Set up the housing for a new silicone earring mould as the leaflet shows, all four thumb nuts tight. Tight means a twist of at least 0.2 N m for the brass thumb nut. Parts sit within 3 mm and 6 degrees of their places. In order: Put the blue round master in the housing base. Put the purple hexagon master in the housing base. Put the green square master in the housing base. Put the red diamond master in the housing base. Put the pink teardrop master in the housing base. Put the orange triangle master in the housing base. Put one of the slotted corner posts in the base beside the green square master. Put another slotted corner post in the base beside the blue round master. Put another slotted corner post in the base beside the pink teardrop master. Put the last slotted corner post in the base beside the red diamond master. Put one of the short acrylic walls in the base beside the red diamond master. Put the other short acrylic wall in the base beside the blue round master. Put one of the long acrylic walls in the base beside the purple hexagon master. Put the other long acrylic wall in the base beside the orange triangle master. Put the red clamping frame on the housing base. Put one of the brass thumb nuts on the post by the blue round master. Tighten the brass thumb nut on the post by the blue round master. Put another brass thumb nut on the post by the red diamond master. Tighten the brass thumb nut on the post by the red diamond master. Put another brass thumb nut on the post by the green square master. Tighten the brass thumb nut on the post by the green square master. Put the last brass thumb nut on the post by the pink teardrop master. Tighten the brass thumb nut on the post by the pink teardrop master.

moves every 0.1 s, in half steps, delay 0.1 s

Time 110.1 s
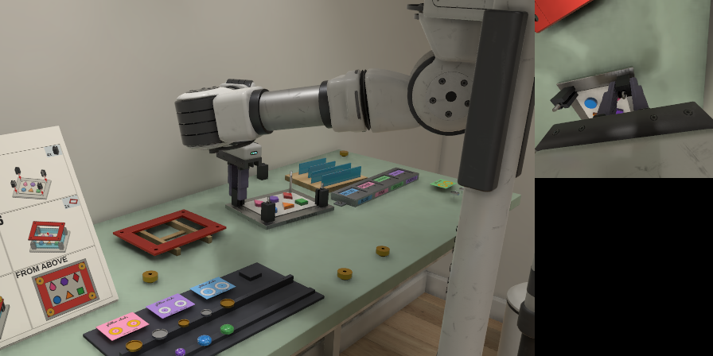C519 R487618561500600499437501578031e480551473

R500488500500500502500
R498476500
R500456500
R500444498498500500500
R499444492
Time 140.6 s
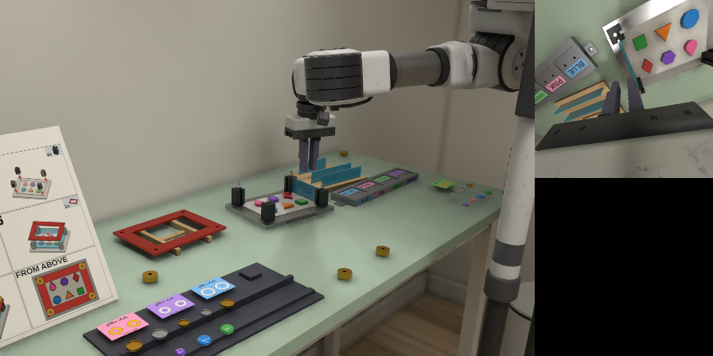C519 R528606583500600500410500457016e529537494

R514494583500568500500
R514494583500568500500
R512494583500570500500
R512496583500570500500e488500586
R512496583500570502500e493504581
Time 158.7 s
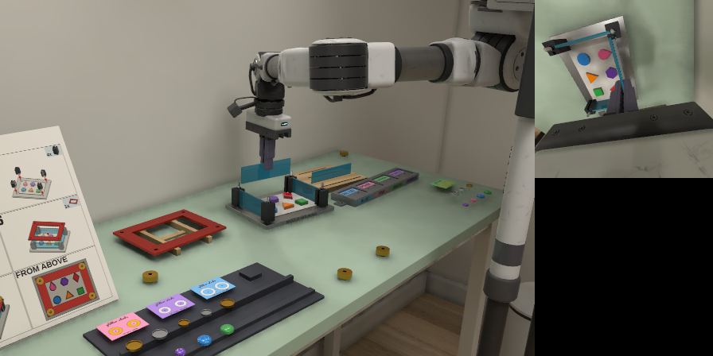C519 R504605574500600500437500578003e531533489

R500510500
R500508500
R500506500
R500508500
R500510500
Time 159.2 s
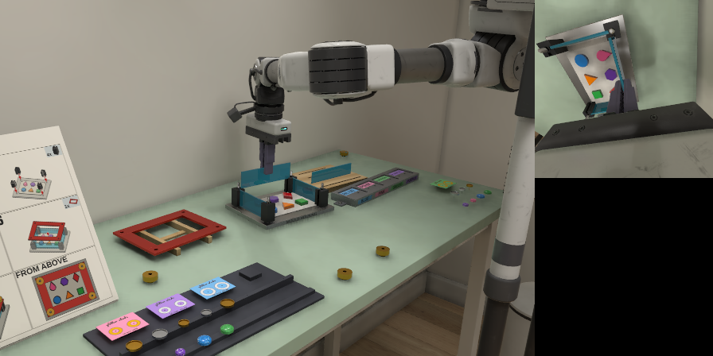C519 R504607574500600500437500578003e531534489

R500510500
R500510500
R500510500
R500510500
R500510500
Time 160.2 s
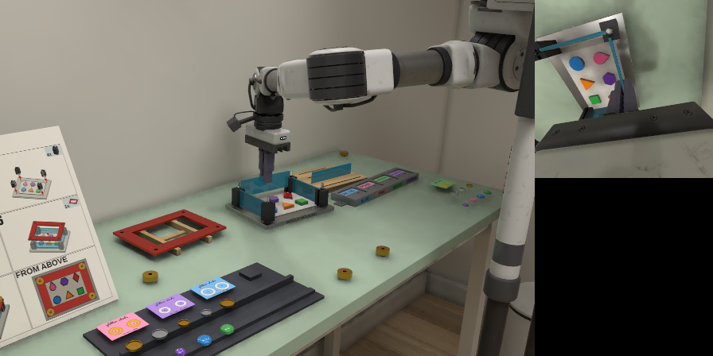C519 R504612574500600500437500578003e531536490

R500512500
R500512500
R500510500
R500508500
R500506500
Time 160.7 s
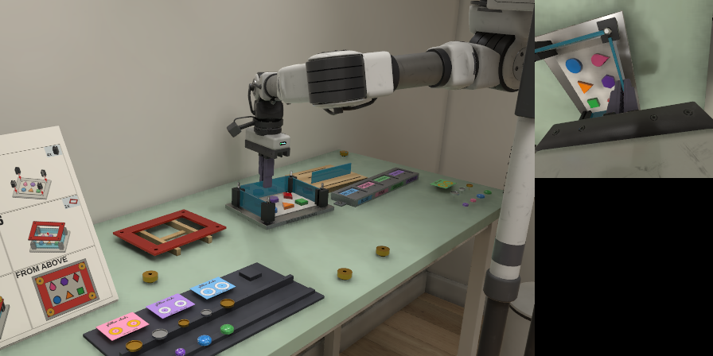C519 R504615574500600500437500578003e531538490

R500506500
R500506500
hold
hold
hold
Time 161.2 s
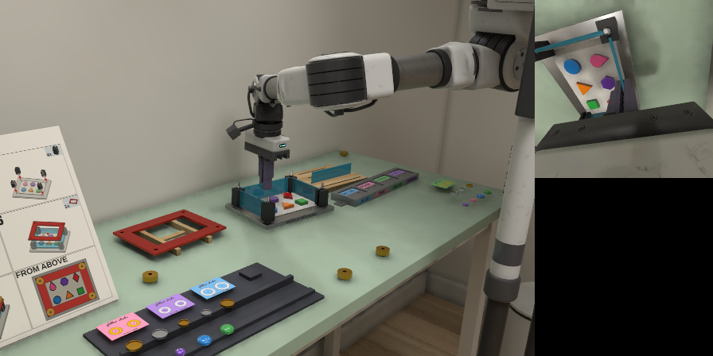C519 R504616574501600501437500578003e531539490

R500500500500500500500
hold
hold
hold
R500500500500500500511
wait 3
R500498500
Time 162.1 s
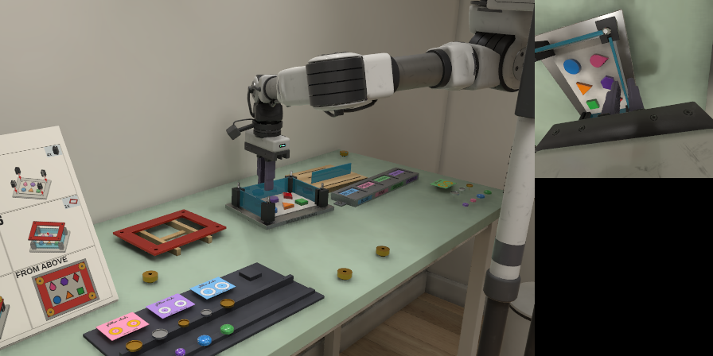C519 R504616574500600501437500578014e531539490

R500482500
R502466502
R509458507
R518458514500500500506
R532468531
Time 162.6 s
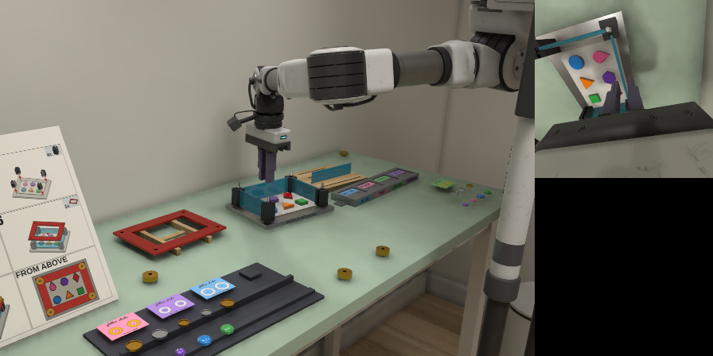C519 R504610574500600501437500578014e531535490

R548484547
R565494561
R577496572500498500500
R583494577e477506567
R583494577e478508575
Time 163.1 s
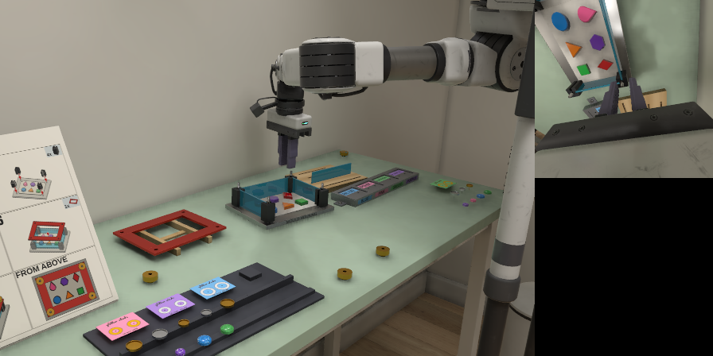C519 R520605590500600501437500577020e526533503

R583494577500498500500e479504581
R583494577e484504586
R579494574e488506588
R570496568
R550510547
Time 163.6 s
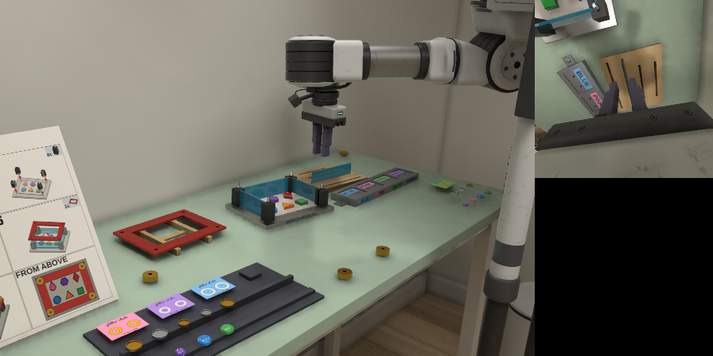C519 R540604608500600500436500577020e522534521

R525522523
R509522507
R500514502500500500500
R500506500
hold
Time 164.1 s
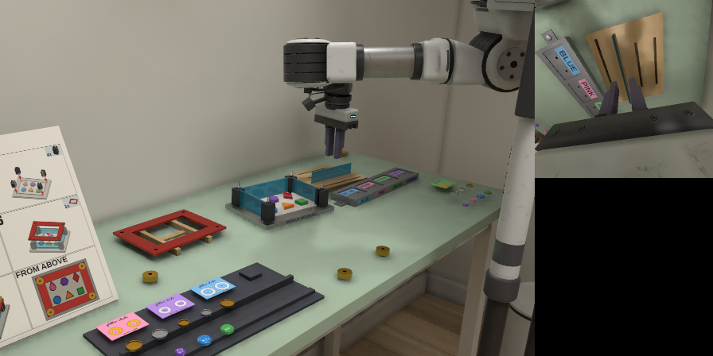C519 R546608615500600500436500577020e522537529

hold
hold
hold
R498518498
R498534496500500498500
R500538498
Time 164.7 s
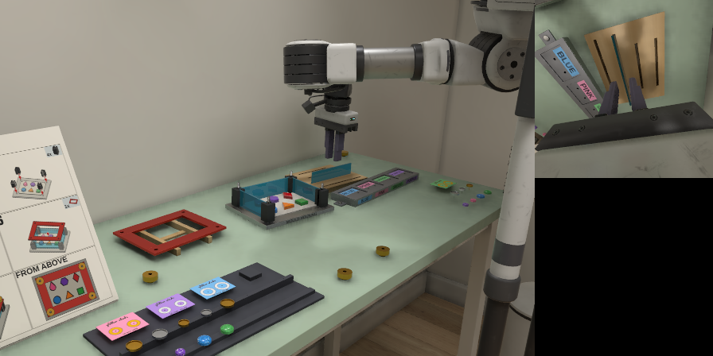C519 R547610614500600500436500577020e522537529

R500532500
R500530500
R498524500
R500514500
hold
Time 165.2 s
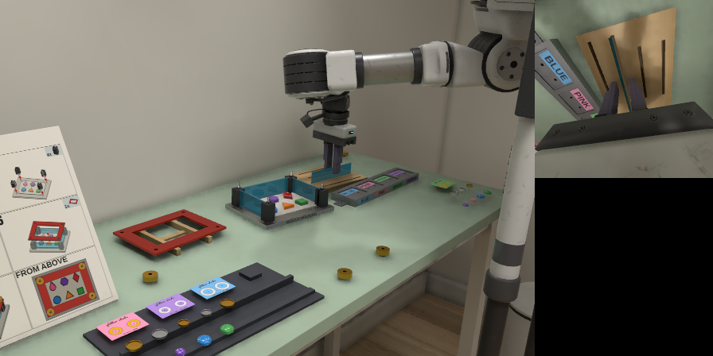C519 R546618614501600500436501577020e522542529

hold
R500500500500500500480
hold
hold
hold
hold
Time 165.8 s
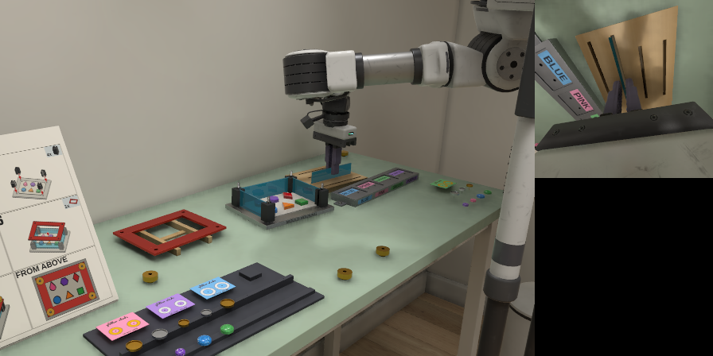C519 R546618614501600500436500577004e522542529

hold
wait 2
R500480500
R498460498
R495450491
R492454479
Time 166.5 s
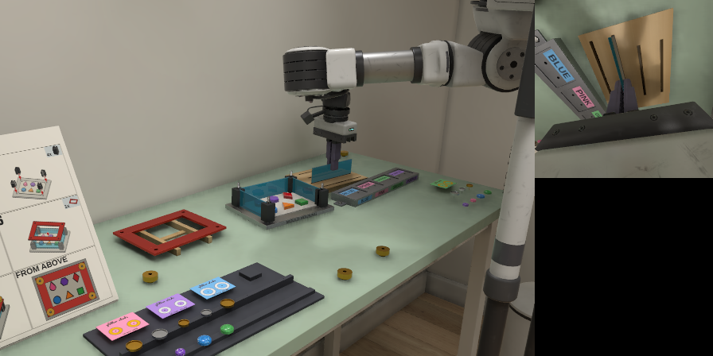C519 R546614614501600500436500577003e522540529

R484464462
R478476444e505488439
R467482423e512490414
R461484408500502500500e519484399
R458482400e526482390
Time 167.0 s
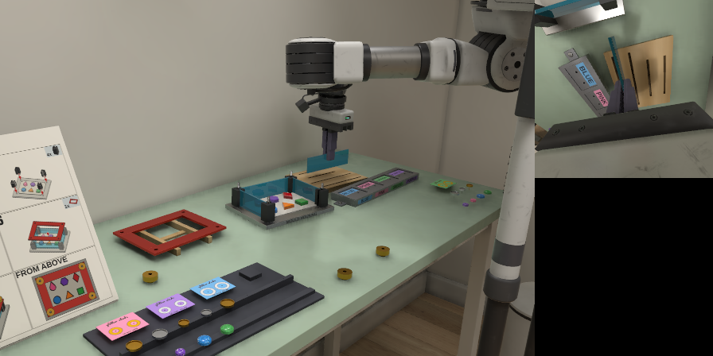C519 R541606602501600500436500577003e523535515

R458482398e534482393
R458482400498500500500e541482397
R458482400
R458482400
R458482400498502500500
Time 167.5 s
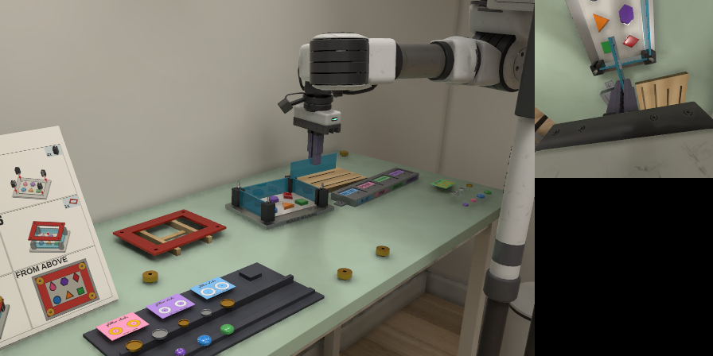C519 R529600573500600500437500577003e536529481

R459482406
R464488418
R478504444
R489520473
R495522494
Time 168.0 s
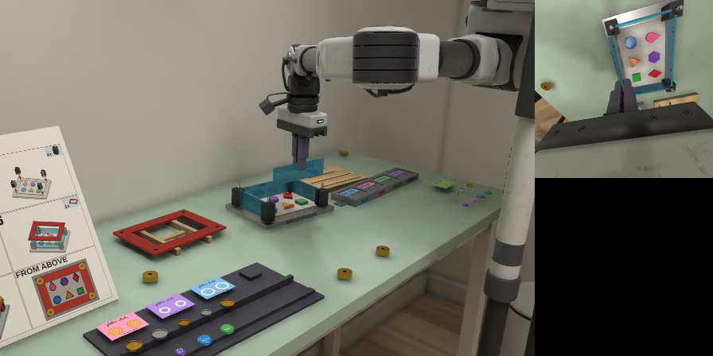C519 R521598553500600500437500578003e546526468

R498514500
hold
hold
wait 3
R500502500
R500508502
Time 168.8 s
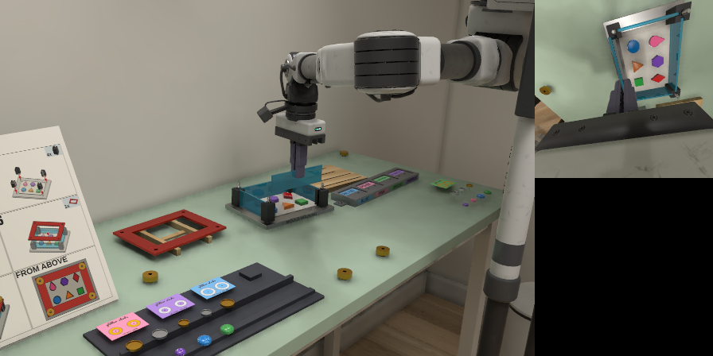C519 R521601552500600500437501578003e546527468

R500512502500502500500
R500512502
R500510500
R500510500
R500512500
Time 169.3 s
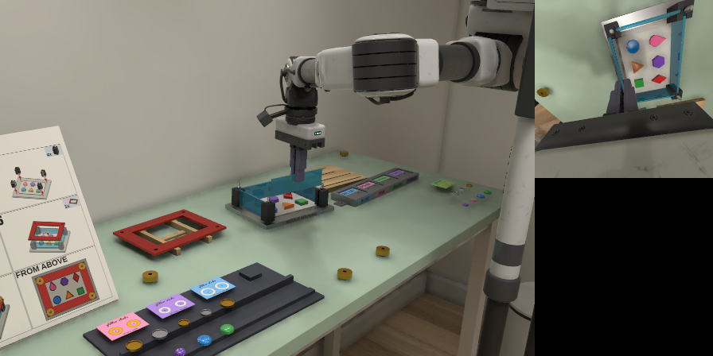C519 R521604553500600500438501578003e546529468

R500512500
R500510500
R500508500
R500508500e500512500
R500508500
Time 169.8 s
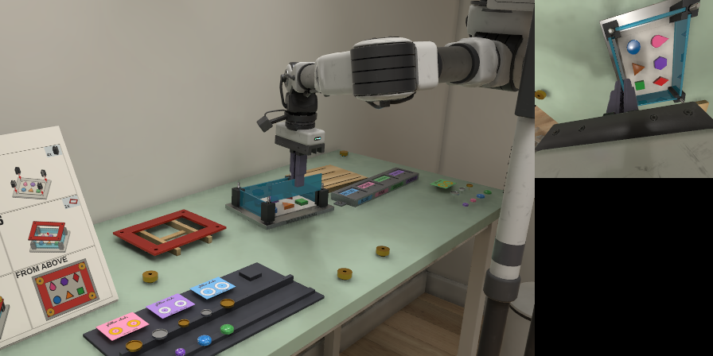C519 R521606553500600500438501578003e546530468

R500510500
R500510500
R500510500
R500510500
R500510500
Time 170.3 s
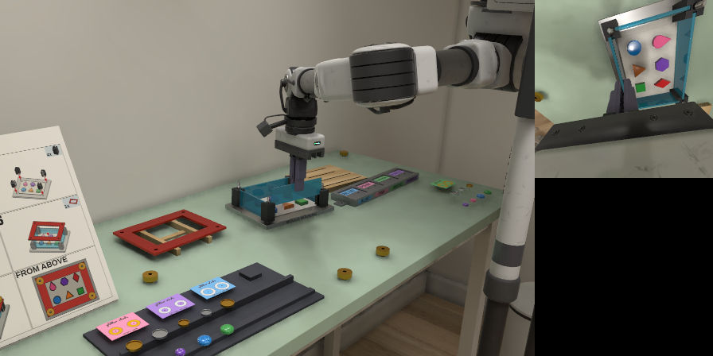C519 R521609553500600499438501578003e545532468

R500510500
R500510500
R500510500
R500510500
R500510500
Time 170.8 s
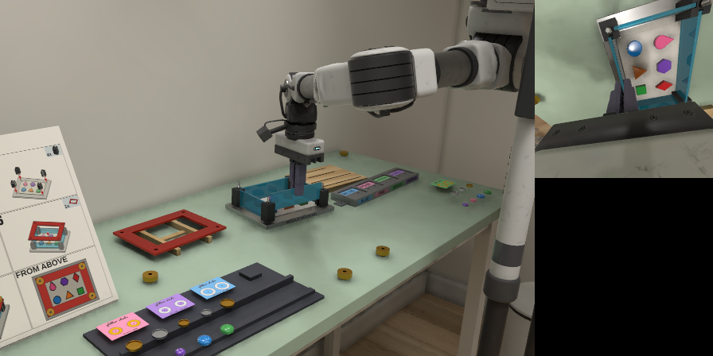C519 R521612553500600500438501578003e545534469

R500510500
R500510500
R500510500
R500510500
R500510500
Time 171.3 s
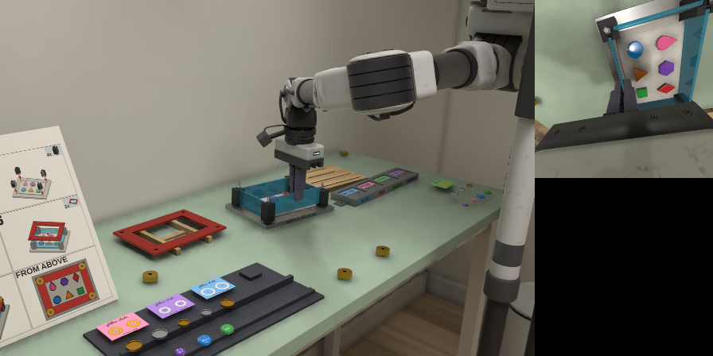C519 R521615553500600499438501578003e545535469

R500508500
R500506500
R500504500
R500504500
R500504500500500502500
